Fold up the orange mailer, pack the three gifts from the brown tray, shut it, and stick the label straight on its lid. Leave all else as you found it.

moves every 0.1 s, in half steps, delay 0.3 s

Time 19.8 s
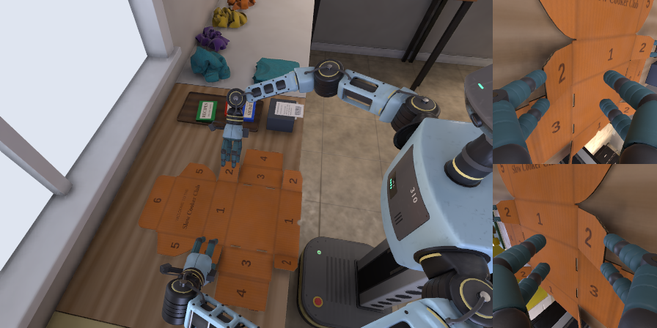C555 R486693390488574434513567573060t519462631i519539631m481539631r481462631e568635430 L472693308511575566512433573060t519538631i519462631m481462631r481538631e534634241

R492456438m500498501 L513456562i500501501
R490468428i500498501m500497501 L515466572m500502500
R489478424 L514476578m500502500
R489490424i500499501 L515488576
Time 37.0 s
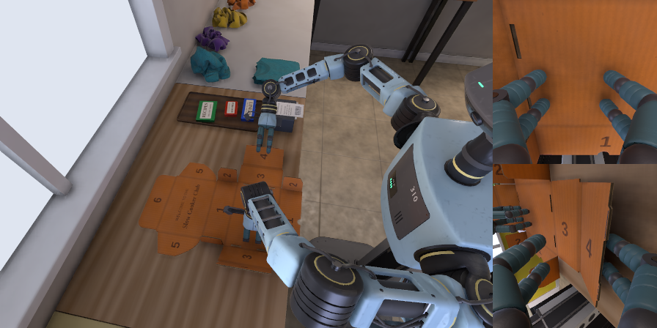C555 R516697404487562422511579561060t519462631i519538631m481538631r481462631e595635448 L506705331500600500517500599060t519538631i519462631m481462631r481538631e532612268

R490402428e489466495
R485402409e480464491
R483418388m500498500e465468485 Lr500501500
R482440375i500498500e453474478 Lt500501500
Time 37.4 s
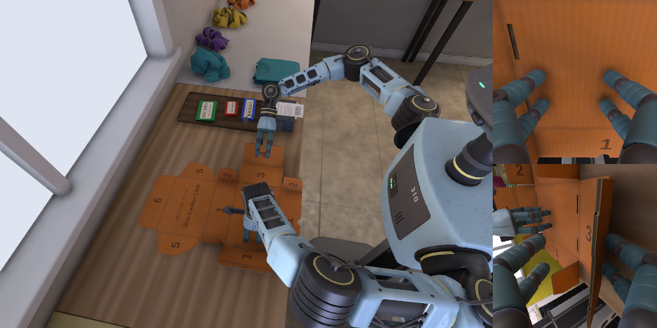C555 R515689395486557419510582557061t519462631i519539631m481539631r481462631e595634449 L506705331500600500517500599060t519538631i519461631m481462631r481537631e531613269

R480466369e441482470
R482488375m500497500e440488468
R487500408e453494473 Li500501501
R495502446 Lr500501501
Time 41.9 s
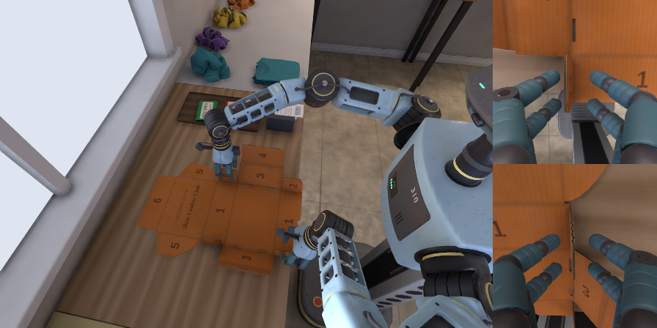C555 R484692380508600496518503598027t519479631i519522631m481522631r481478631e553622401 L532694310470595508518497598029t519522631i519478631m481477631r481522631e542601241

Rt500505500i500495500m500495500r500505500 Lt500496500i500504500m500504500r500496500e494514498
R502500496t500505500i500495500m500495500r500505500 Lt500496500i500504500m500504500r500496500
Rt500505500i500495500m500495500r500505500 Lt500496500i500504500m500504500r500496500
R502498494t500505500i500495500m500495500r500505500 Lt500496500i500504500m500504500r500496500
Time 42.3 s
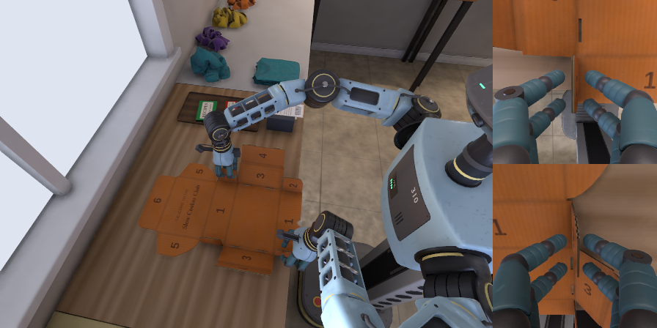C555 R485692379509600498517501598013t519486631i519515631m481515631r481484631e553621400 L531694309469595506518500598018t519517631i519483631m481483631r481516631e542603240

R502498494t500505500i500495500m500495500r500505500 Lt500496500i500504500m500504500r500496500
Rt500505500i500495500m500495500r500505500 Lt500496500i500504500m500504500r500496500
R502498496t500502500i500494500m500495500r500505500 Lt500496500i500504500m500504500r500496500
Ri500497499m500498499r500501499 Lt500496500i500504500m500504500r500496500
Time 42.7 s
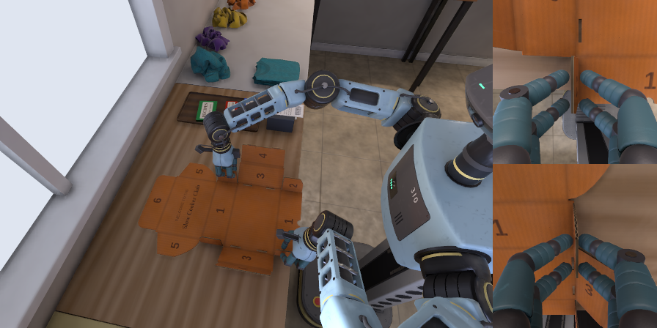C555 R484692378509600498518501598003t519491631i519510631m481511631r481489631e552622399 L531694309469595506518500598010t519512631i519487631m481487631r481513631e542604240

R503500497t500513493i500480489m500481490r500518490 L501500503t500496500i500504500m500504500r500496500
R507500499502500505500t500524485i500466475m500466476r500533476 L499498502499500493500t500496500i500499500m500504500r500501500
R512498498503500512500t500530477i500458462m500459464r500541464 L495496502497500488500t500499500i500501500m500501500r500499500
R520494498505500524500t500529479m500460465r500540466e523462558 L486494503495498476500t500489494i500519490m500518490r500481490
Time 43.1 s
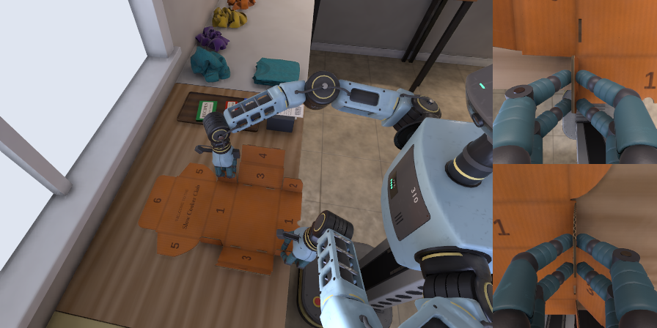C555 R484692377509600498518501598000t519492632i519508632m481508631r481492631e552622399 L531694309469595506518500598001t519508631i519490631m481491631r481509631e542604240

R528492497507500535500i500459463r500539466 L479490504495498467500t500478486i500535476m500533476r500466477
R535492495507500544500 L471488507493500456500t500472479i500542464m500541464r500460465
R540494493508500551500e549450578 L466486507493500449500r500461466
R547498492509500556500e552464577 L462488508491500444500
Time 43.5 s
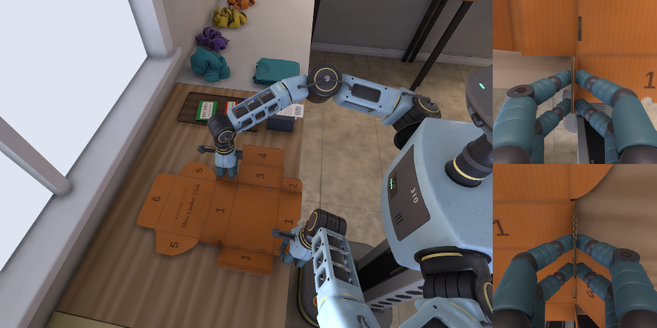C555 R486692377499600501518499598000t519494630i519506631m481506630r481494630e555617406 L530693309479598503518501598000t519505630i519492630m481493631r481506630e541604240

R550502489509500560500e549482573 L459490509491500440500t500474481m500541464r500462467
R550506489508498562500e541500566 L457494510490500437500
R550510489508498562500e532518557 L456498512490500437500
R549514488509498560500e520528544 L456504512489500439500
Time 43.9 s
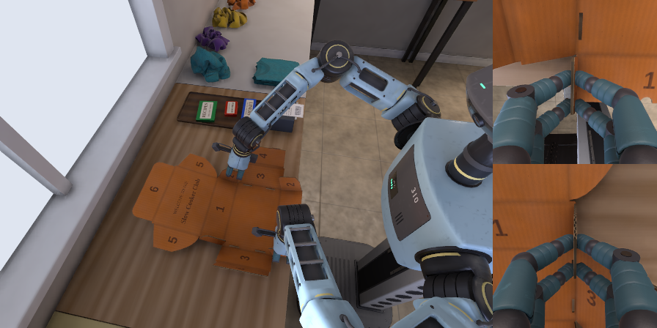C555 R491691377474597506518499598000t519494630i519506631m481506630r481494630e561610415 L525692310503600499518501598000t519505629i519493630m481493630r481505630e540607241

R544516488509498556500e510530528 L461508509490500443500
R533514490504498541500 L473508508493498460500
L485508504497498477500
hold
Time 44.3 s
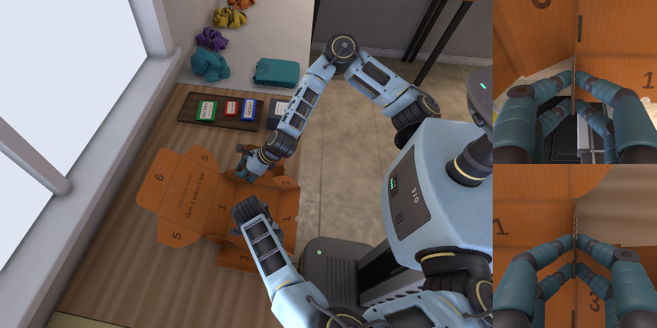C555 R497691376444582511518500598000t519495630i519506631m481506630r481494630e567611424 L519691311536593493518500598000t518505629i519493630m481493630r481505630e534614249

hold
Lt500474482i500540466m500541463
hold
Lt500475484m500511492r500494495
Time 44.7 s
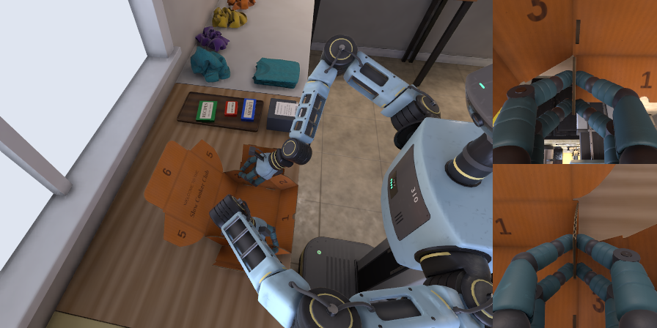C555 R500692375433573511518501598000t519494630i519506631m481506630r481494630e568613427 L516691312549586492518499598000t518505629i519493630m481493630r481505630e531619257

Lm500492499r500508499
hold
Lm500492498r500508498
Lm500489500r500512501
Lm500493501r500509502
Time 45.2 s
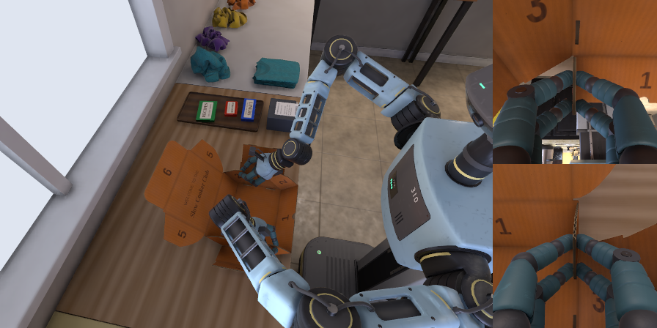C555 R500692375433573511518501598000t519494630i519506631m481506630r481494630e568613427 L516691312549587492518499598000t518505629i519493630m481490629r481508629e531619257

hold
hold
hold
hold
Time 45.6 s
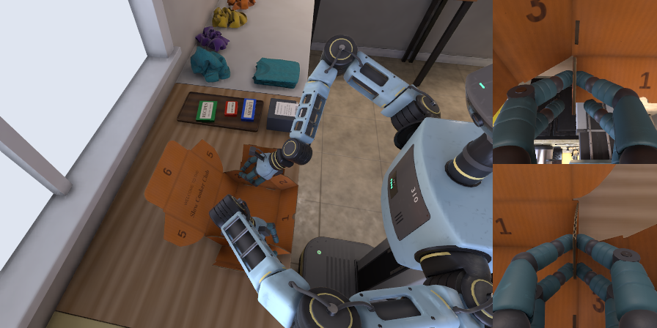C555 R500692375433573511518501598000t519494630i519506631m481506630r481494630e568613427 L516691312549587492518499598000t518505629i519493630m481480629r481519630e531619257

Rt500527483m500493494r500508494
Rm500508499r500492499
hold
Rm500508499r500492499
Rm500512501r500489500
Rm500510502r500490502
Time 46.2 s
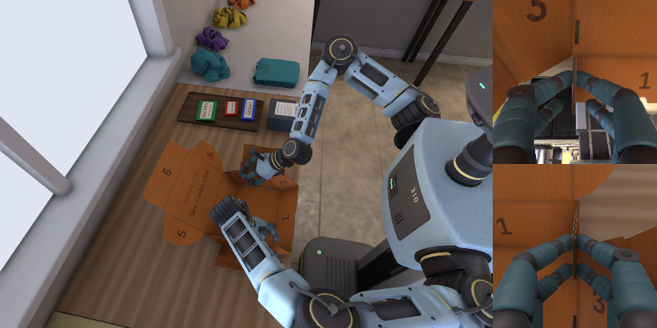C555 R500692374433573511517501598000t519494630i519506631m481511629r481489629e568613427 L516691312549587492518499598000t518505629i519493630m481479630r481521630e531619257

hold
hold
hold
R514506504501502487500 L496514498501502513500
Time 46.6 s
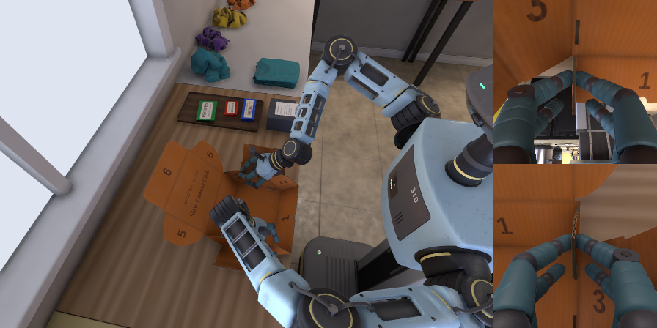C555 R500692374433573511517501598000t519494630i519506631m481521630r481479630e568613427 L516691312549587492518499598000t518505629i519493630m481479630r481521630e531619257

R525508502498504475500 L488524502503504528500
R534510502495504465500 L481532503505504539500
R536514498494504463500 L480538502507502544500
R537516496493502460500 L482542501508500547500
R535518495494500458500 L485546500508500547500
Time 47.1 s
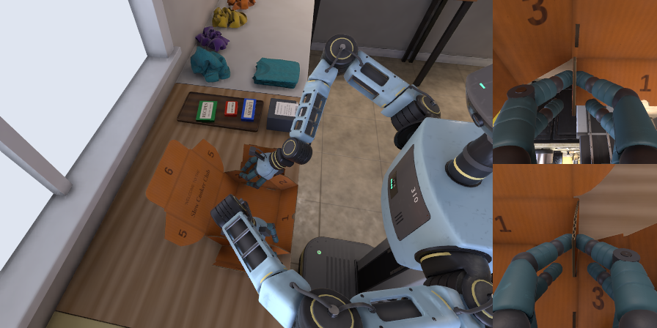C555 R501692374436576511518501598000t519494630i519506631m481522631r481477631e569613427 L515692312545589492518499598000t518505629i519493630m481479630r481521630e531619256

R532520496494500458500 L487548501508500547500
R529522497494500458500 L491548501508500547500
R528524497494500458500 L498540499508500547500
R525526498493500460500 L503528497510502543500
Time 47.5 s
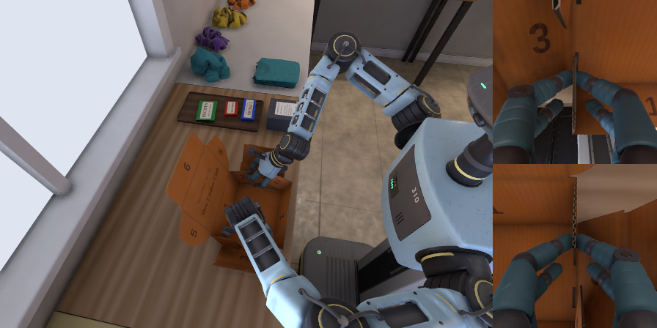C555 R507694374451587509519501598000t519494630i519506630m481522631r481477631e569611427 L511697313522597496519500598000t518505629i519493630m481479630r481521630e533616252

R519522497494500469500 L507516499506502531500
hold
L504508500501500507500
Lm500501501r500499501
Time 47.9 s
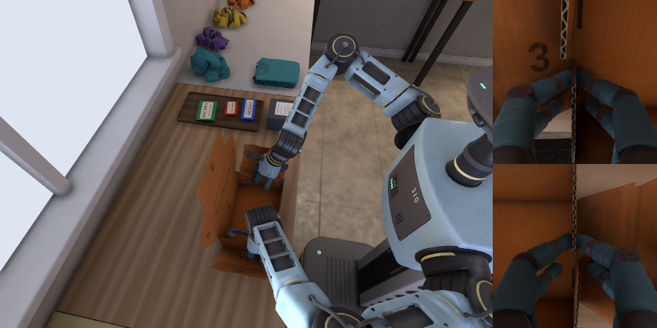C555 R512697373472596505519501598000t519494630i519506630m481522631r481477631e568613427 L509703313495600501519500598000t518505629i519493630m481479630r481521630e535613248

Lm500501502
hold
Lm500501502
Lm500500501
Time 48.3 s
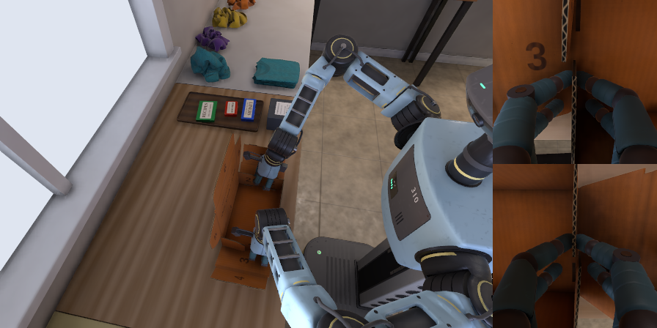C555 R513698372476597503519502598000t520494630i519506630m481522631r481477631e568614427 L509703314490600502520500598000t518505629i519493630m481480630r481521631e535612248

Lm500499500
hold
R504504502 L503504497m500499499
R504498502e495496491 L503500497m500499499
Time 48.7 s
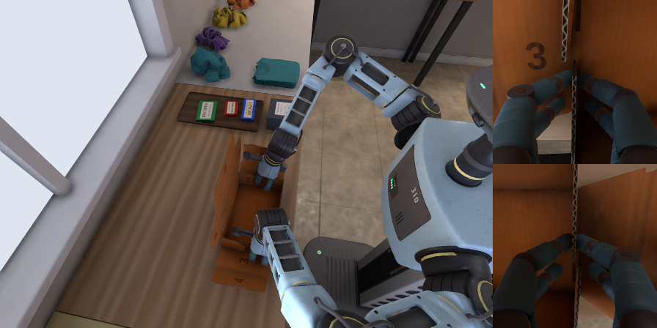C555 R513698372476597503519502598000t520494630i519506630m481522631r481477631e568614427 L509703314490600502519500598000t518505629i519493630m481481632r481520631e535612248

R504494502 L505498498
hold
R504498502502500496500
hold
hold
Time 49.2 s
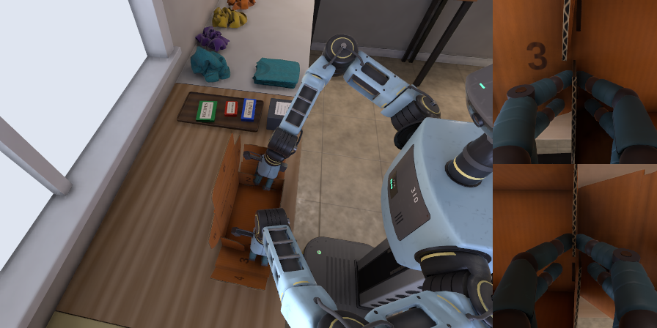C555 R513697372477597503519501598000t520494630i519506630m481522631r481477631e569612427 L510702313490600502519500598000t518505629i519493630m481480631r481520631e535612247

Rm500492500r500508500
Rm500482494r500517495
Rm500482494r500518494
Rm500483493r500517493
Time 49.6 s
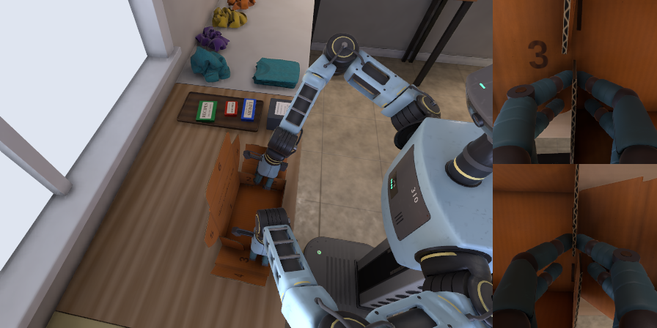C555 R513696373477597503519501598000t520494630i519506630m481522631r481477631e569612426 L510702313490600502519500598000t518505629i519493630m481480631r481520631e535612247

Rm500486494r500514494
Rm500485492r500515492
Rr500516491
hold
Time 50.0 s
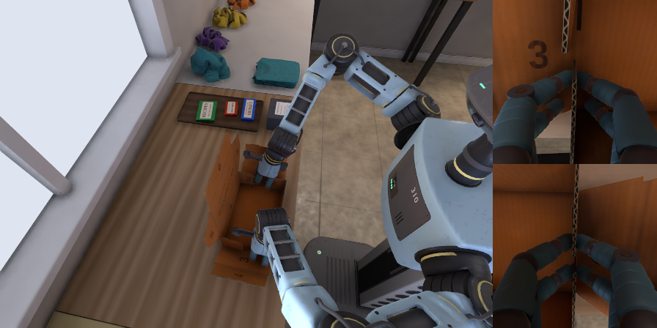C555 R513696373477597503519501598000t520494630i519506630m481507627r481493627e569612426 L510702313490600502520500598000t518505629i519493630m481480631r481520631e535612247

hold
R502506501 L503500499t500487493i500523486
R502508501 L503496499t501500500i500499500
L503484497501500503500t500503500i500497500m500498500r500502500
R502508501 L502464496503502503500t500504500i500496500m500495500r500505500
L501430494508504508500t500515500i500487500m500489500r500511500
L497398492511504509500t500527501i500474501m500478501r500521500
L484376487520504515500t500525501i500475501m500481500
L467368479528500516500m500490500r500509499
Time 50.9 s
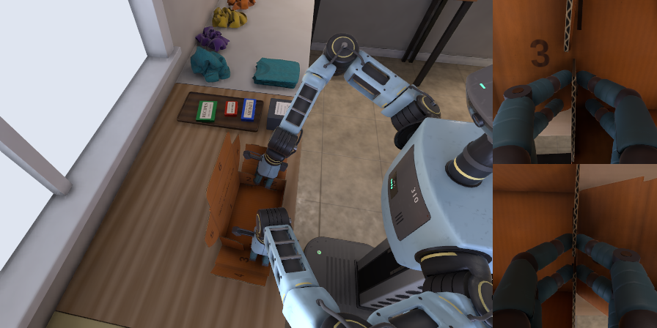C555 R513696372477597503519501598000t520494630i519506630m481507627r481493627e568612426 L510699313489599503520499598005t518509630i519489630m481477631r481523631e536610245

L445372470539498521500t500507500m500500499r500501499
L427382458547494522500m500503500
L421400440554492521500r500499500
L423422417557490520500
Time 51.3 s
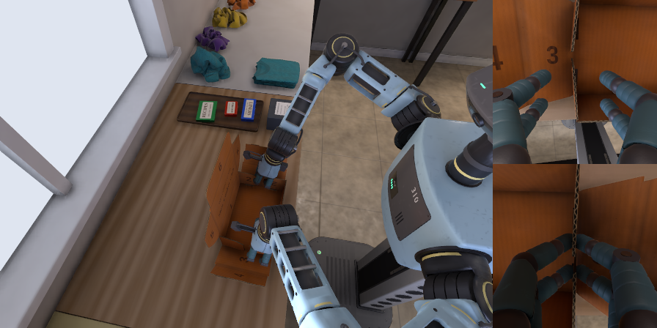C555 R513697372477597503519501598000t520494630i519506630m481507627r481493627e568612426 L508683312483598512522492597054t518535631i519465631m481459631r481540631e542607236

L434452391559488519500
L444480372558486516500
L454518365557486514500
L462552371554486510500
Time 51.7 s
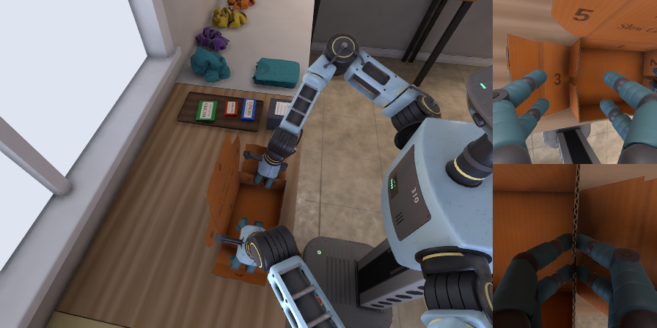C555 R513697372477597503519501598000t520494630i519506630m481507627r481493627e568612426 L496666305472589536521468593059t518538631i519462631m481462631r481538631e552612220

L468586393546488509500
L476614418536490507500
L486634452522492505500
L497640488
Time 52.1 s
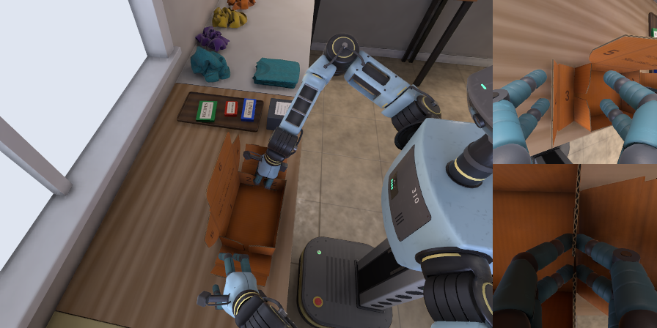C555 R513697372477597504519501598000t520494630i519506630m481507627r481493627e568612426 L487667283463569562518439577060t518538631i519462631m481462631r481538631e571629204

L509608539504496502500
L520566585503498499500
L529528619505500498500
L532508633510500498500
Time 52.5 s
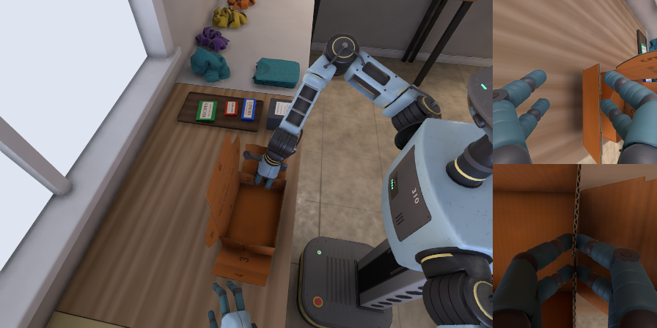C555 R513697372477597504519501598000t520494630i519506630m481507627r481493627e568612426 L484684275459559570516430569060t518538631i519462631m481462631r481538631e573633204

L531490624512500498500
L527476610514500497500
L524472595514500497500e458482526
L521476587e453478532
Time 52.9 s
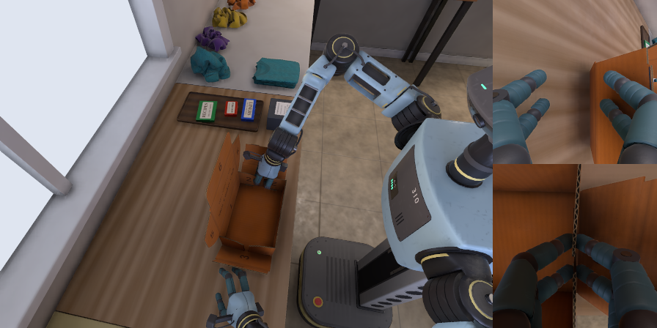C555 R513697372477597504519501598000t520494630i519506630m481507627r481493627e568612426 L487693290459558571515428568060t518538631i519462631m481462631r481538631e565633207

L520484580507502499500e453468539
L520488570e461494531
L518496555498502499500r500502500e475512518
L512502542490500502500r500502500e482524512
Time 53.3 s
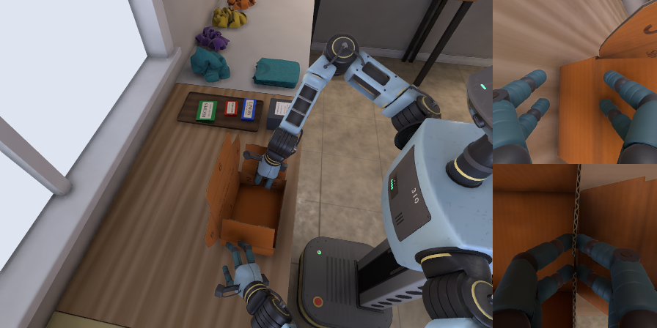C555 R513697372477597504519501598000t520494630i519506630m481507627r481493627e568612426 L491690306459553574514423563060t518538631i519462631m481462631r481537631e558630211

L504510530479498504500
L503518523468498508500
L502524520461498509500
L503526519458498512500r500500501
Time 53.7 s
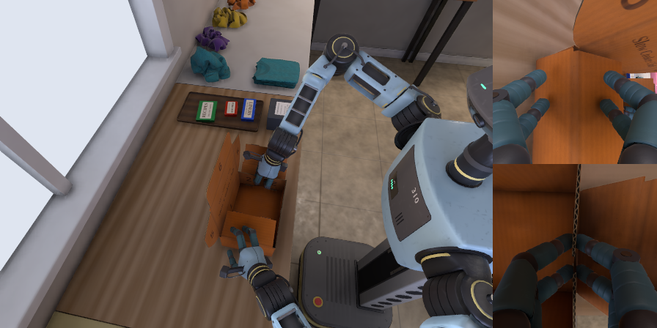C555 R513697372477597504519501598000t520494630i519506630m481507627r481493627e568612426 L494688316461553575514423562060t518538631i519462631m481462631r481538631e554630215

L504528517456498512500
L503526514457500510500
L502518512468500508500r500497501
L501510507
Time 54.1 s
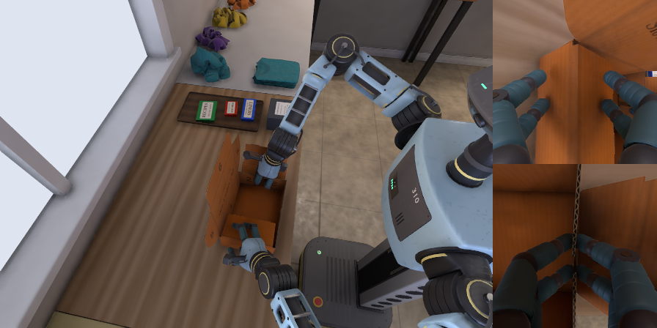C555 R513697372477597504519501598000t520494630i519506630m481507627r481493627e568612426 L494692319457565562518438577060t518538631i519462631m481462631r481540631e548631220

Lr500496500
hold
hold
Lr500497500
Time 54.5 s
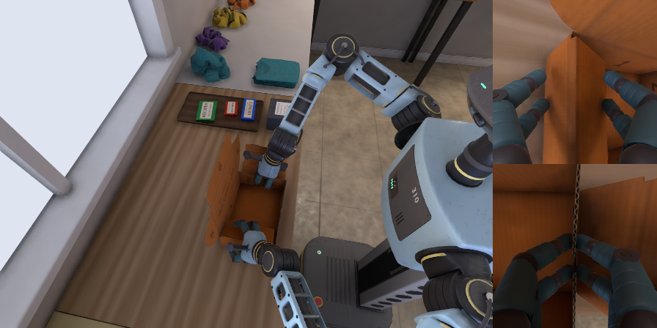C555 R513697372477597504519501598000t520494630i519506630m481507627r481493627e568612426 L494695320454573551520452586060t518538631i519462631m481462631r481540632e544631224

hold
L502502501497498503500t500495500i500505500m500505500r500500499
L503506499491498507500
L504508500484496513500t500495500i500505500m500500499
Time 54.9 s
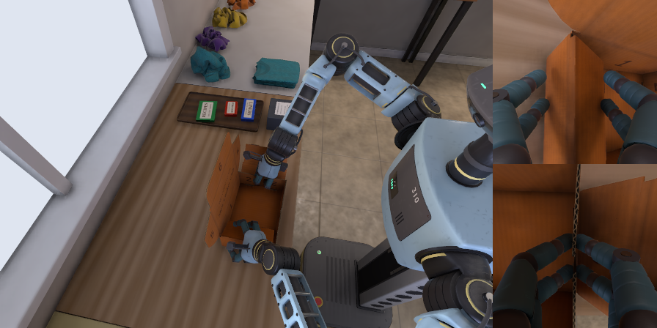C555 R513697372477597504519501598000t520494630i519506630m481507627r481493627e568612426 L494696320454573551520453586060t518538631i519462631m481462631r481539632e544631224

L504510500478496515500t500495500i500505500m500499500
L504508500478496517500t500495500i500505500
L503508499478496517500t500495500i500505500
L503506499477496518500t500495500i500505500r500499501e480494526
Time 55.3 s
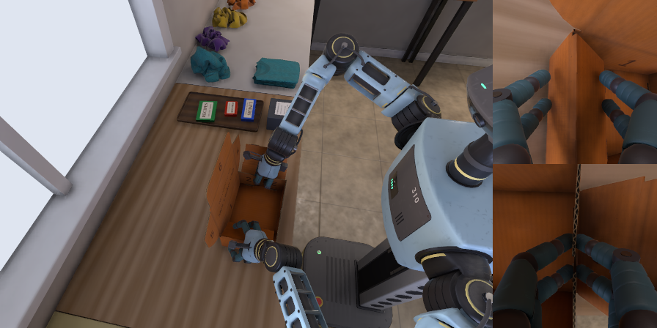C555 R513697372477597504519501598000t520494630i519506630m481507627r481493627e568612426 L494697320450574545521459589048t518532631i519468631m481464631r481540631e543631226

L503508499477496518500t500495500i500505500
L503506497477496518500t500498500i500506500
L503506497480496517500t500501500i500506500r500499500
L502506494483496514500i500506500r500500499
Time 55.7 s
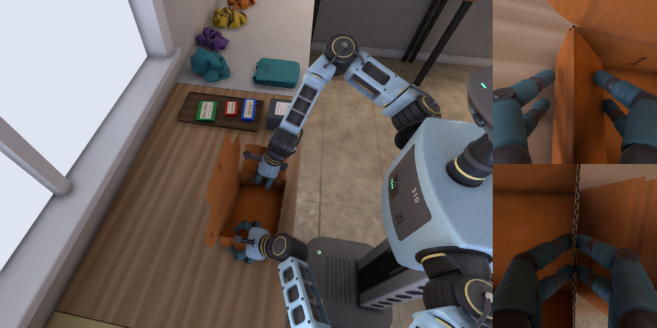C555 R513697372477597504519501598000t520494630i519506630m481507627r481493627e568612426 L495698319443574536522471593038t518527631i519472631m481463631r481540631e541632228

L501506494484498511500i500506500
L501504494488500508500i500506500
L499502493489500504500i500506500r500499501
L499502491495500502500t500495499i500507497m500508499r500491500
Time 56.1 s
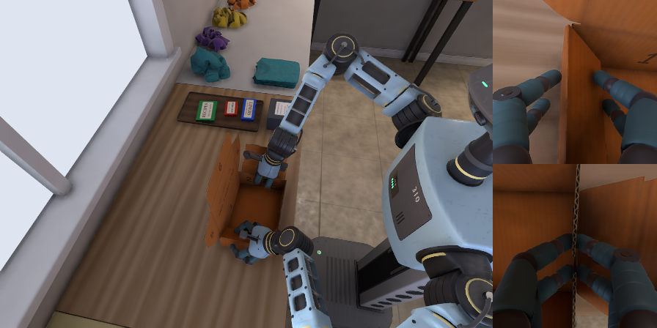C555 R513697372477597504519501598000t520494630i519506630m481507627r481493627e568612426 L495699319436572528522483596032t518527631i519479631m481463631r481541631e538631233

L498502490500500500500t500482494i500525488m500528493r500469495
L498502488504500500500t500471488i500538475m500544483r500452484
R502508501 L498502488t500471485i500540470m500542478r500454480
L500500489506502501500t500476488i500538470m500526486r500467484
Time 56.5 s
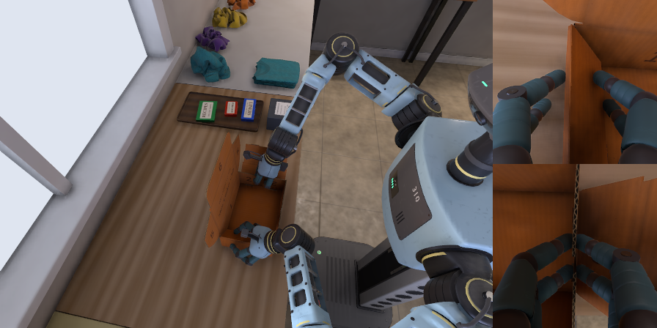C555 R513697373477597503519501598000t520494630i519506630m481507627r481493627e568612426 L494699318434572524522488597025t518525631i519484631m481467631r481539631e537631234

L501498494t501480490i500529479m500515493r500481492
L501498498502500501500t501477488i500528479m500516493r500479490
L501498498497500501500
L500498500493498501500r500478489
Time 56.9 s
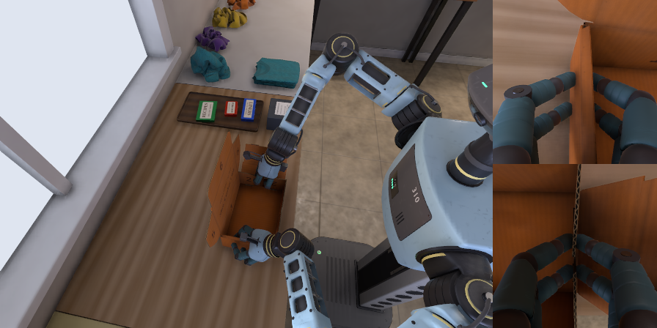C555 R513697372477597504519501598000t519494630i519506630m481507627r481493627e568612426 L494699316435571525522486597005t517516628i519496626m481492624r481516628e539631232

L499500502488500497500
L499500502484500497500
L499500502481500498500
L501500503482500501500t501479490i500526482m500513494r500480490
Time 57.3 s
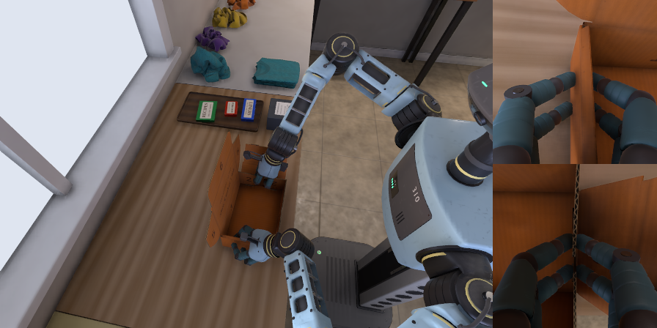C555 R513697372477597503519501598000t519494630i519506630m481507627r481493627e568612426 L494699316435572524523488597005t518516628i519495626m481492624r481516628e539631232

L500500504481500503500t501485493i500520488m500504498r500488494
L503502503485500504500t501483491i500524484m500509495r500483492
L503502503491500507500t500480490i500529480m500513493r500478489
L504504502496500509500t500479489i500531477m500516491r500475487
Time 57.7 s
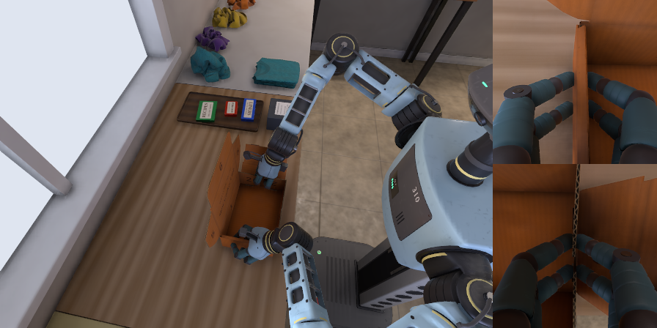C555 R513697372477597504519501598000t519494630i519506630m481507627r481493627e568612426 L494699316435574517523497597005t518515627i519494627m481493625r481517628e537630236

L506506502499500513500m500515491e495504511
L506508502500500515500
L506510502501500518500r500477488
L507510503503498519500
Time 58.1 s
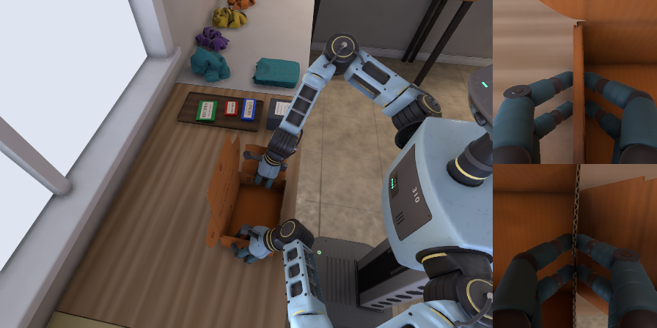C555 R513697372477597504519501598000t519494630i519506630m481507627r481493627e568612426 L494700316433573514523502597004t518514627i519494627m481494624r481516628e535630238

Lt501482490i500530475m500516490r500475485
hold
hold
hold
